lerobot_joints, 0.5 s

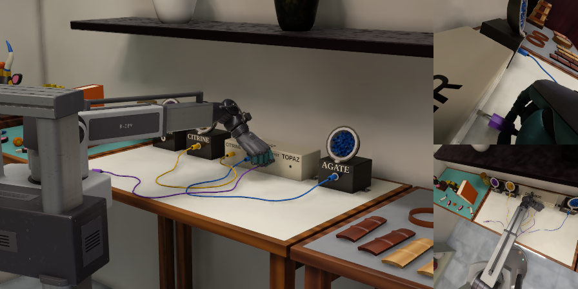R joints 21 86 192 -38 -75 101, 696 -361 34, 22 -8 -97, -34 -94 0, 0, tips 17 35 104, 19 59 104, 7 33 71, -8 29 64, -17 31 57. Torso joints 695. Base. Camera -1407 -1095 674, 89 38 -24, 39 -92 -1
{"j1.pos": 20.6, "j2.pos": 85.7, "j3.pos": 191.7, "j4.pos": -38.4, "j5.pos": -75.4, "j6.pos": 100.5, "grip.pos": 0, "thumb_x.pos": 17.1, "thumb_y.pos": 34.8, "thumb_z.pos": 103.8, "index_x.pos": 18.7, "index_y.pos": 59.4, "index_z.pos": 104.4, "middle_x.pos": 6.7, "middle_y.pos": 32.6, "middle_z.pos": 70.5, "ring_x.pos": -7.5, "ring_y.pos": 29.2, "ring_z.pos": 64.5, "little_x.pos": -17.0, "little_y.pos": 30.7, "little_z.pos": 57.1, "t1.pos": 694.6, "forward.pos": 0.0, "left.pos": 0.0, "turn_left.pos": 0.0}

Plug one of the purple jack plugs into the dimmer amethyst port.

{"j1.pos": 20.5, "j2.pos": 85.8, "j3.pos": 213.7, "j4.pos": -38.4, "j5.pos": -75.4, "j6.pos": 100.5, "grip.pos": 0, "thumb_x.pos": 20.0, "thumb_y.pos": 56.6, "thumb_z.pos": 88.3, "index_x.pos": 24.7, "index_y.pos": 35.8, "index_z.pos": 83.8, "middle_x.pos": 6.6, "middle_y.pos": 32.7, "middle_z.pos": 70.9, "ring_x.pos": -7.9, "ring_y.pos": 28.9, "ring_z.pos": 63.6, "little_x.pos": -16.5, "little_y.pos": 30.7, "little_z.pos": 57.8, "t1.pos": 694.6, "forward.pos": 0.0, "left.pos": 0.0, "turn_left.pos": 0.0}
